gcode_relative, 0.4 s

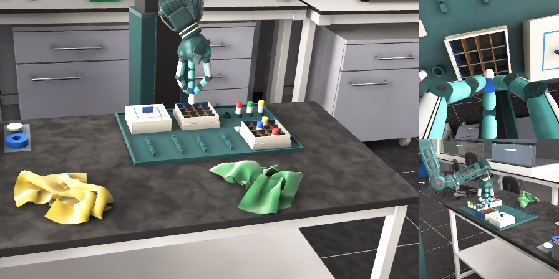R 384 -161 956, 0 0 -100, -81 -58 0, 12, tips 0 -14 152, 12 7 152, -13 8 152. Base. Camera 1728 -956 1584, -75 48 -45, 51 86 7

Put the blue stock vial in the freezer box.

G91 G1 X0.0 Y-0.2 Z-11.2 A0.0 B0.0 C0.0 S0.0
